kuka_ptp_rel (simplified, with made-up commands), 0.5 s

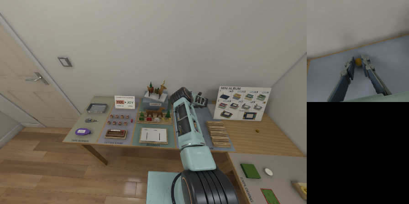R joints -6 85 -50 73 131 44 80, 768 -215 28, 71 0 -71, 0 -100 -1, 21. Torso joints 443. Base. Camera 2 139 782, 71 3 -71, 5 -100 0

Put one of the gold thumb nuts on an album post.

PTP_REL {A1 -4.27, A2 -10.17, A3 -3.12, A4 13.59, A5 -3.73, A6 4.93, A7 -1.42}
GRIP(11.1)
SET_torso({t1 -2.6})
